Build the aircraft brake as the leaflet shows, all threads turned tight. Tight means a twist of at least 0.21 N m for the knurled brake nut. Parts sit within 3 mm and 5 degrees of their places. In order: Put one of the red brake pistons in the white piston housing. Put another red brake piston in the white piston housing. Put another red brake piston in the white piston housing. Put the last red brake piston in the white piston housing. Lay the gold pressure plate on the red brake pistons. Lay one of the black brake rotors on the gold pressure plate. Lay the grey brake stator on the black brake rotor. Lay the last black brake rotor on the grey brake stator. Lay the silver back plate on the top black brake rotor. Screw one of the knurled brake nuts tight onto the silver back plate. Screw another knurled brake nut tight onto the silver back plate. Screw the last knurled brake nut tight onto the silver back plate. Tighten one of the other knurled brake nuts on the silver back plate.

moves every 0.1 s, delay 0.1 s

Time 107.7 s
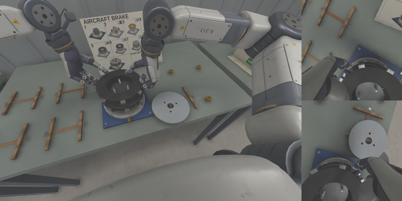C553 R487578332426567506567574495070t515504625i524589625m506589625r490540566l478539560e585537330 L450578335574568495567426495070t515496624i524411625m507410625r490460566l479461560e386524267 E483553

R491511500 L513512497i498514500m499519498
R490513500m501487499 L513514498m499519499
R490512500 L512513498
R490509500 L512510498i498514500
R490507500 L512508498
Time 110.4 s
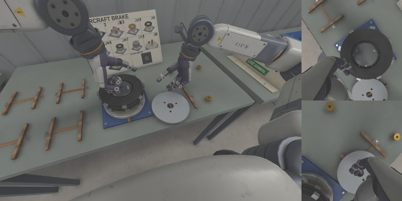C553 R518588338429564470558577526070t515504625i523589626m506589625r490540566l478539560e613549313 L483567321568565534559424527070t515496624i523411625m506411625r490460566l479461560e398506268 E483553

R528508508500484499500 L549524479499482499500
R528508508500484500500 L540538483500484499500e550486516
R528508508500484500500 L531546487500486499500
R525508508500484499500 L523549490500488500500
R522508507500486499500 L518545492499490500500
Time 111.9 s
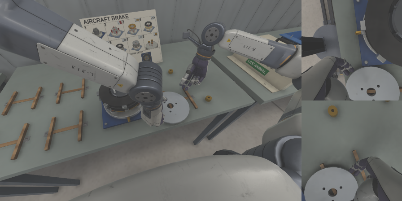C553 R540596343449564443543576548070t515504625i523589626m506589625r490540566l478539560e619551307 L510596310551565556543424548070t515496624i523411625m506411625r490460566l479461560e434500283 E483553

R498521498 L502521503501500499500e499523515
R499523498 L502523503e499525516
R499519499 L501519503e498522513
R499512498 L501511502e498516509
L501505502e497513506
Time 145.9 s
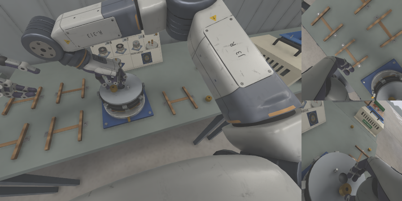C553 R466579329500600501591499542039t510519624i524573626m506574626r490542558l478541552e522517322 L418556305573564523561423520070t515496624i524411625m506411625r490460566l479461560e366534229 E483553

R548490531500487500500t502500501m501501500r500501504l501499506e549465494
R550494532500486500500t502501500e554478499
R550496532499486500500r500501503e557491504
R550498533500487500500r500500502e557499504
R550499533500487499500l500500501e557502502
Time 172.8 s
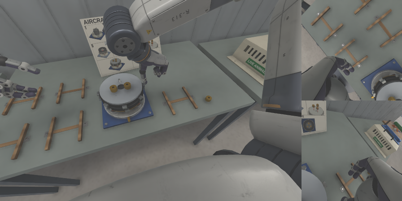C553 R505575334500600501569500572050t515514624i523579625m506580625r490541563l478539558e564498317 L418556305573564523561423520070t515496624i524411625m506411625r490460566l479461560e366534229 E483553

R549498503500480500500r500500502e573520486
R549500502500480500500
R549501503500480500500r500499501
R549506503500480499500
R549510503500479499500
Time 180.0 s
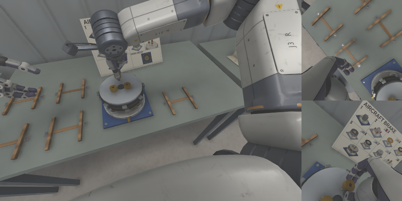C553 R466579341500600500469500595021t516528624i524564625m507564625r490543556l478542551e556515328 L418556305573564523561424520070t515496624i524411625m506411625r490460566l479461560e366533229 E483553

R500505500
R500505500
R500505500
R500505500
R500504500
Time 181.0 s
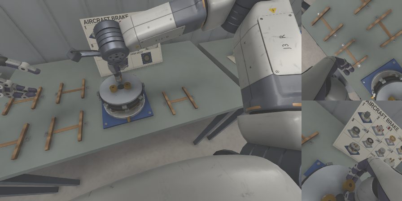C553 R466583341500600501469499595021t515528624i524564625m507564625r490543556l478542551e555517329 L418556305573565523561424520070t515496624i524411625m506411625r490460566l479461560e366533229 E483553

Rt501510498i499496499m500495498
R498501500t500501500i500501500m500500501
R488501497t500498500i500502500m500502500
R480502493t500496500i500504500m500504500
R487502488i500504500m500504499
R504500486m500504500
R523499494i500502500m500503500r500499502l500499501
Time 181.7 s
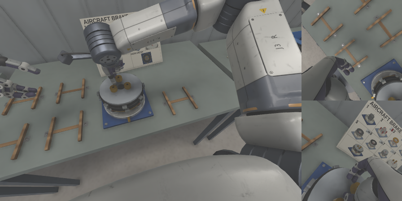C553 R462584338500600501469500595028t515526624i524568625m507569625r490543556l478542551e550517329 L418556305573564523561424520070t515496624i524411625m506411625r490460566l479461560e366533229 E483553

R534500504t500495500e532497498
R533501514t500494500
R524501520t500498500m499492498r500500502l500500501
R504501519i498492499m499498499l501500501
R486501516t496498501i499498500l501500501
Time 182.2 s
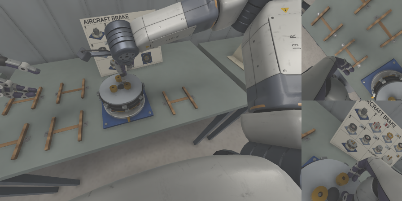C553 R473583343500600501469499595032t517523624i524570625m507571625r490542558l478541552e561517329 L418556305573564523561424520070t515496624i524411625m506411625r490460566l479461560e365533229 E483553

R470500505t499500500m500501500r500500502l500500503
R465500494i500501500l501498505
R469500483i500501500r500500502
R478500479t510509500r500500502
R498501481r500500502l500500502
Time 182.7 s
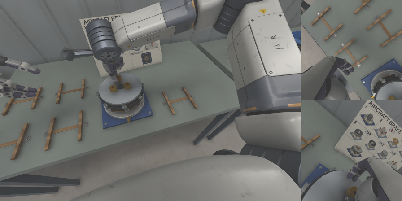C553 R460583342500600500469500595035t513520624i524570625m506571625r490542561l479539557e550518330 L418556305573565523561424520070t515496624i524411625m506411625r490460566l479461560e365533229 E483553

R516500485t501502500r500500502
R531499496t499499500r500500502
R537500504t496493501
R533501514t497492501m499494499r500499501
R523502520t499498501m499492499r500499501
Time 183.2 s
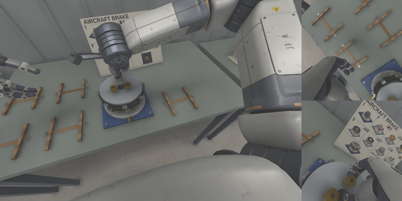C553 R470583339500600501469499595037t515524624i525577626m507574626r490542564l478539559e557517329 L418556305573564523561423520070t515496624i524411625m506411625r490460566l479461560e366533228 E483553

R504501520i498493500m500498500
R487501516i500498500r500499501
R470500505t499500500l501500501e471498501
R464501494i500501500r500499501e464496499
R469500483t505502500i500501500r500500501
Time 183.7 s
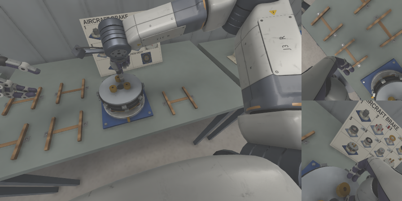C553 R466584345501600500469500595037t507518624i524570625m507570625r490540565l479539559e557518329 L418556305573565523561424520070t515496624i524411625m506411625r490460566l479461560e365533228 E483553

R478500479t512509500
R498501481
R517500485t501502500
R531499495t499499500
R537500504t495492501
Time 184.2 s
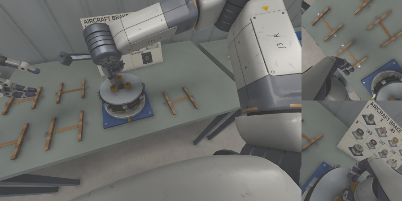C553 R463583337500600501469499595026t519531623i524571625m507573626r490540566l479539560e550516328 L418556305573564523561423520070t515496624i524411625m506411625r490460566l479461560e366533228 E483553

R533502514t496491501
R523502520t499498500m499492498
R504501520i499493499m499498499
R487501516t495498500
R471500505t499500500i500499500m500501500
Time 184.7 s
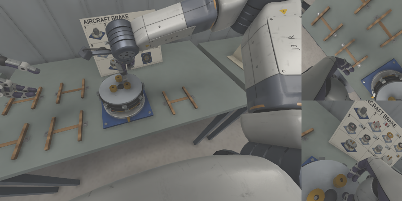C553 R471583345500600500470500595032t515523624i524570625m506570625r490540566l479539560e561518329 L418556305573565523561424520070t515496624i524411625m506411625r490460566l479461560e365533229 E483553

R465501494i500501500
R469500483
R478500479t511508500
R498501481t506507499
R516500485t501502500
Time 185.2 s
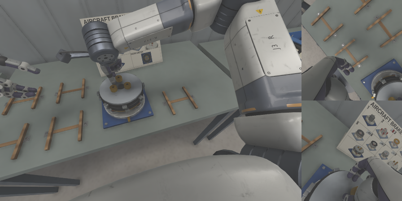C553 R460584339500600500469500595033t515522624i524571625m506571625r490540566l479539560e549518329 L418556305573564523561424520070t515496624i524411625m506411625r490460566l479461560e366533229 E483553

R531499495t499499500e528496499
R537501504t496492501e536498499
R533502514t497492501m499494499e533501499
R523502520t499498501i498495500m499492499
R504501520i498492500m500498500
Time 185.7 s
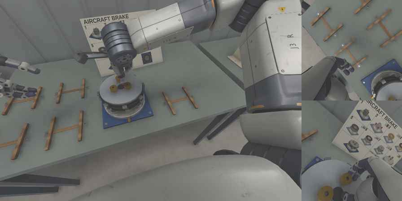C553 R471583341499600501469499595034t519524624i524574626m506572625r490540566l479539560e560516329 L418556305573564523561424520070t515496624i524411625m506411625r490460566l479461560e366533229 E483553

R487502516t495498500i500498500
R471500505t499500500m500501500
R465500494
R469500483
R478500479t511508500
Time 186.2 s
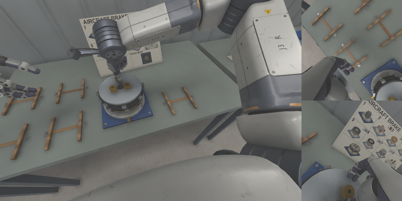C553 R463584344500600500469500595041t507515625i524570625m506571625r490540566l479539560e553518330 L418556305573565523561424520070t515496624i524411625m506411625r490460566l479461560e365533229 E483553

R498501481t506507499
R516500485t502502500
R531499495t499499500
R537501504t495492501
R533502514t496491501m499494499
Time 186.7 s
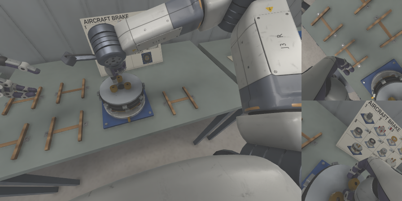C553 R466583338500600501469499595033t517527624i524571626m507578627r490540566l479539560e553516329 L418556305573564523561423520070t515496624i524411625m506411625r490460566l479461560e366533228 E483553

R522502519t499497500i498495499m499492498
R504501519i498493499m500498499
R488501516t495498500i499498500
R471500506t499500500m500501500e472498501
R465501494i500501500m500501501
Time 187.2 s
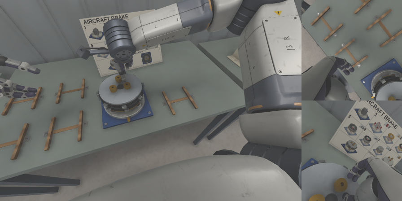C553 R469584346500600500469500595033t515522624i523570625m506570625r490540566l479539560e560518330 L418556305573565523561424520070t515496624i524411625m506411625r490460566l479461560e365533229 E483553

R469500483
R478500479t511508501
R498501481t505507500
R516500485t501502500
R531500495
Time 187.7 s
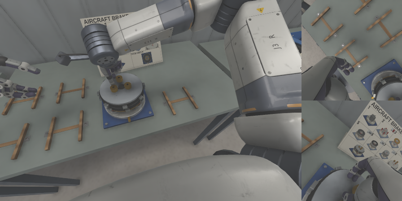C553 R461584338500600501469499595028t518527624i523571625m506571626r490540566l479539560e549517329 L418556305573564523561423520070t515496624i524411625m506411625r490460566l479461560e366533228 E483553

R537501504t495492501
R533502514t497491501m499494498
R522501519t499497500m499492498
R504501520i499493499m500498499
R488502516t494498500i500498500
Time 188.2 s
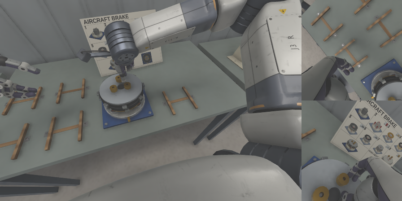C553 R472584343500600501469499595032t517523624i524572625m506570625r490540566l479539560e561518329 L418556305573564523561424520070t515496624i524411625m506411625r490460566l479461560e366533229 E483553

R471501505t498500500m500501500
R465500494t500501500
R472499485e471495498
R482500482t512508500
R492501487t507508500
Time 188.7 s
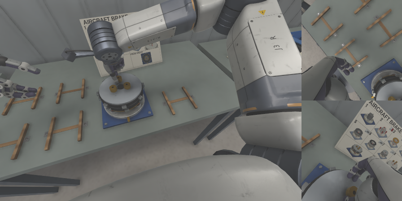C553 R461584342500600500469500595035t513520624i524570625m506570625r490540566l479539560e551518330 L418556305573565523561424520070t515496624i524411625m506411625r490460566l479461560e366533229 E483553

Rt501502500
Rt499500500
hold
Rt499499500
R504500497
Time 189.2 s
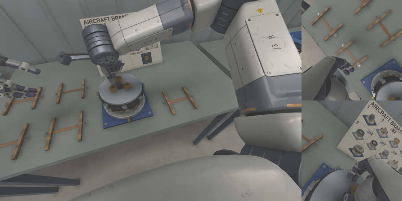C553 R460584339500600501469500595032t516523624i524570625m506570625r490540566l479539560e548517329 L418556305573565523561424520070t515496624i524411625m506411625r490460566l479461560e365533229 E483553

R511500491
R521500491
R531501498t499496501
R533502508t499492501
R528501517t500497501m499491499
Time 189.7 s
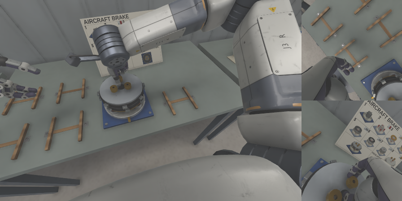C553 R468584338500600501469499595037t515524624i525576626m506576626r490540566l479539560e555517329 L418557305573564523561423520070t515496624i524411625m506411625r490460566l479461560e366533228 E483553

R513501520t500499500i498493499
R496501519t494499500i499495499m500499500
R478501511i500499500m500501500
R466500500t499500500
R466500488i500501500
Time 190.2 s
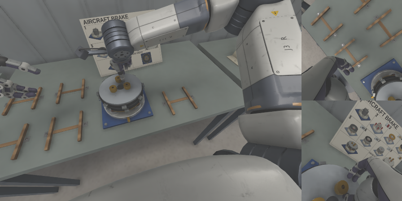C553 R468585346500600500469500595034t511521624i524570625m506570625r490540566l479539560e558519330 L418556305573565523561424520070t515496624i524411625m506411625r490460566l479461560e365533228 E483553

R472500479t509504500
R487500479t511510500e485493496
R507501482t503504499
R525499490t500501500
R536500499
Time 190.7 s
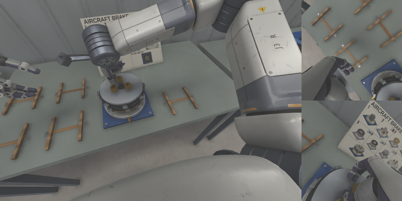C553 R462584338500600501469499595025t519531623i524571625m506571625r490540566l479539560e549516329 L418556305573564523561423520070t515496624i524411625m506411625r490460566l479461560e366533228 E483553

R536501509t496490502
R528501517m499491498
R513501520t499499500i498492499m500496499
R495502519t494498500m500499500
R478501511i500499500m500501500
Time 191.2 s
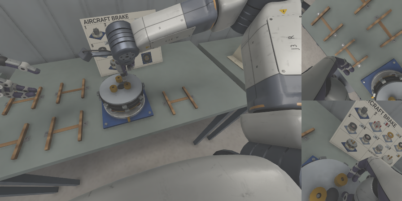C553 R472584344500600500469500595032t516523624i523571625m506570625r490540566l479539560e561518329 L418556305573564523561424520070t515496624i524411625m506411625r490460566l479461560e365533229 E483553

R466500500t499500500
R467500488t501500500
R472500479t509505500
R487500479t511510500
R507501482t503504499
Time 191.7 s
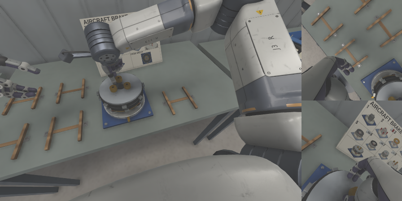C553 R460584341500600500469500595034t514521624i524570625m506571625r490540566l479539560e549518330 L418556305573565523561424520070t515496624i524411625m506411625r490460566l479461560e366533229 E483553

R525499491t500501500e521493498
R536500499t497495501
R536501509t495490502
R529502517t498495501m500492499
R513501520t500499500
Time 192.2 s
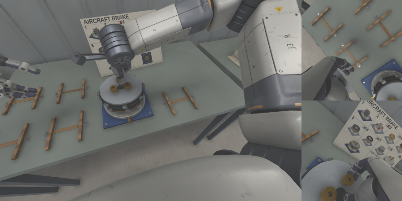C553 R471584340499600501469499595035t517524624i525576626m506572625r490540566l479539560e558517329 L418556305573564523561423520070t515496624i524411625m506411625r490460566l479461560e366533229 E483553

R496502519t495498500i499496500m500499500
R479501511i500499500
R467500500t499500500
R466500488i500501500
R472500479t509505500
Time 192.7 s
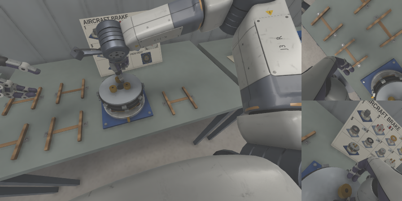C553 R464585345501600500469500595040t506515624i524570625m506570625r490540566l479539560e555518330 L418556305573565523561424520070t515496624i524411625m506411625r490460566l479461560e365533229 E483553

R487500479t510510500
R507500482t503504500
R525499491t500501500
R536500499t498495501
R536502509t496490501e536500499
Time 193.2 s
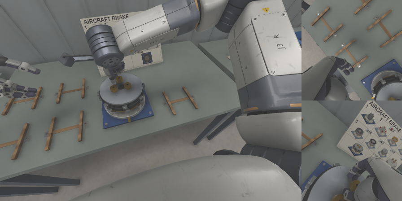C553 R465584337500600501469499595029t518529624i523571625m507576626r490540566l479539560e551517329 L418556305573564523561423520070t515496624i524411625m506411625r490460566l479461560e366533228 E483553

R528502517t498495500m499492498
R513501520t499499500i498492499m500496499
R495501519t494498500m500499500
R479501511i500499500
R467500500t499500500m500501500
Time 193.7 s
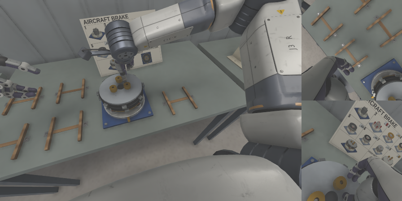C553 R470584345500600500469500595032t515523624i523570625m506570625r490540566l479539560e560518329 L418556305573565523561424520070t515496624i524411625m506411625r490460566l479461560e365533229 E483553

R473500490t501500500
R488500485t509504500
R503500489t513509500
R511500496t506507500
R510500500t501502500
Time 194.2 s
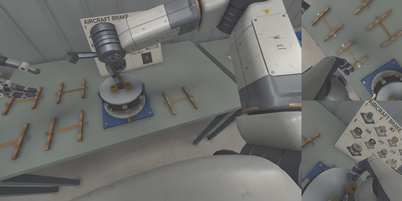C553 R465584341500600501469500595033t516523624i523571625m506571625r490540566l479539560e553518329 L418556305573564523561424520070t515496624i524411625m506411625r490460566l479461560e366533229 E483553

R506500501t498499500
hold
hold
hold
Rt500504500i500495500m500496500
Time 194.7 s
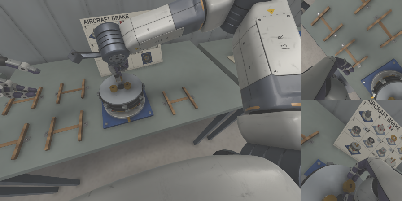C553 R466584342500600500469500595033t515523624i523571625m506571625r490540566l479539560e555518329 L418556305573564523561424520070t515496624i524411625m506411625r490460566l479461560e366533229 E483553

hold
Rt500504500i500495500m500496500
Rt500499500i500495500m500496500
Ri500495500m500496500
Ri500499500m500496500
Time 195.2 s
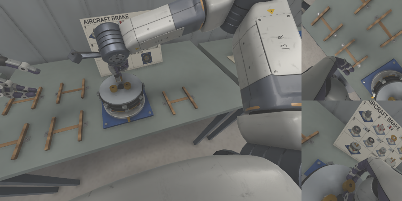C553 R466584342500600500469500595025t515525624i524565626m506566625r490540566l479539560e555518329 L418556305573564523561424520070t515496624i524411625m506411625r490460566l479461560e366533229 E483553

Rm500498500
Rt501512498i499493498m500496498r500500499l500500499
Rt502523494i498488496m500491496r500500497l500500497
Ri498487496
R500500500500501500500t501521493i498487496m499490496r500500497
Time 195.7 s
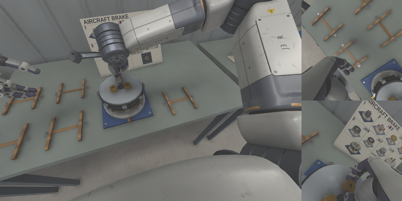C553 R466584342500600500469500595021t516527624i524563625m506564625r490540564l479539558e555518329 L418556305573564523561424520070t515496624i524411625m506411625r490460566l479461560e366533229 E483553

R500500500500506500500r500500497l501501497
R500500500500512500500
R500500500500516500500t502521494i498487496m500490496r500500497
R500500500500517500500r500500497l500500498
R500500500500517500500t504522493i498487496l500500498
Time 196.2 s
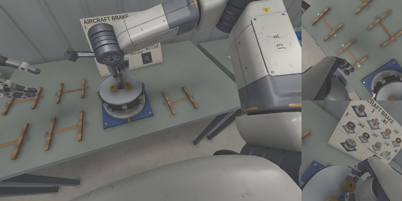C553 R466584341500600500485500599020t514527624i524562626m506563625r490540560l479540555e552517329 L418556305573564523561424520070t515496624i524411625m506411625r490460566l479461560e366533229 E483553

R501500500500517500500t504523493m500489496r500501497l500500498
R500500500500517500500t505523493l500501498
R500500500500517500500t506526491i497486495m499488495e484495496
R500500500500517500500t506529490i497484494m499486494r499501499
R501500500500517500500t507530489l500501499
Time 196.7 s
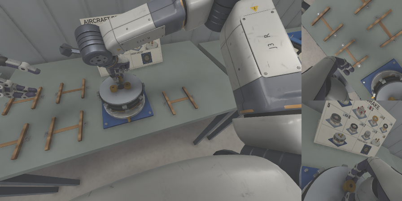C553 R466584342500600500514500599020t513527624i524562626m506563625r490541557l478541552e544516328 L418556305573565523561424520070t515496624i524411625m506411625r490460566l479461560e366533229 E483553

R500500500500517500500r500502499
R500500500500516500500
R500500500500516500500
R500500500500517500500
R500500500500517499500
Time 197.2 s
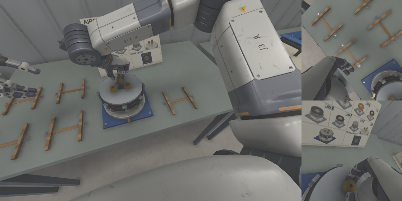C553 R466584342500600501540500592019t512528624i524561625m506563625r490543556l478542551e537515326 L418556305573565523561424520070t515496624i524411625m506411625r490460566l479461560e366533229 E483553

R501500499500516499500t510530489i497484494
R501500499500513500500
R501500499500509500500
R501500499500507500500
R500500499500506500500t512530489
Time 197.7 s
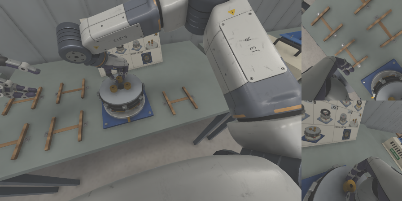C553 R466584342500600501559499581019t511528624i524561625m506563625r490543556l478542551e532516325 L418556305573565523561424520070t515496624i524411625m506411625r490460566l479461560e366533229 E483553

R500500499500506500500
R501500499499506500500
R501500499499506500500t513530488m499485493
R500500499500506500500
R500500499500506500500t514530488i496484493
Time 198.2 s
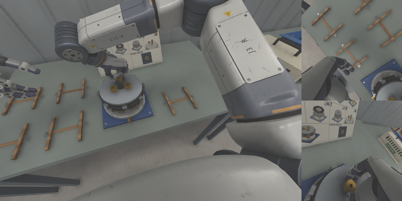C553 R466584341500600500566499575019t511528624i525561625m506563625r490543556l478542551e530517325 L418556305573564523561424520070t515496624i524411625m506411625r490460566l479461560e366533228 E483553

R501500499500506500500
R501500499500506500500
R500500499500506500500t515530488i496483493
R500500499500507500500
R501500499500498500500
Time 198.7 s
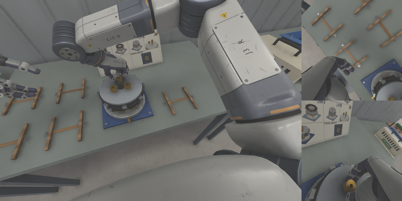C553 R466584342500600501572499569019t511528624i524561625m505564625r490543556l478542551e528518325 L418556305573564523561424520070t515496624i524411625m506411625r490460566l479461560e366533228 E483553

R501500499500496500500
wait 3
R501499499t509519494i498489496m500491496
R501497499t502503500i500498500m500498500
R501492499t500498500i500502500m500502500e499490495
R500486499500500500500t500496500i500504500m500504500e499482491
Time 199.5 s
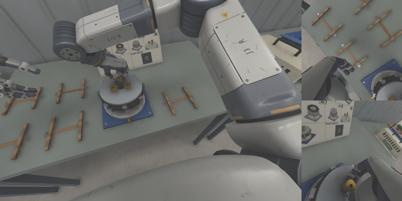C553 R466584341500600501570499571020t513527624i524562625m505564625r490543556l478542551e528518325 L418556305573564523561424520070t515496624i524411625m506411625r490460566l479461560e366533228 E483553

R499482498500494500500t500494499i500509499m500508499r500499501l500499501e503480491
R499483496500488500500t501494500i500510500m501507500r500499502
R500489496500483500500t502497500i500506500r500498506l501498505
R499493495500481500500r500499504l500499504
R499495495500479500500t501501500r500497504l501499506
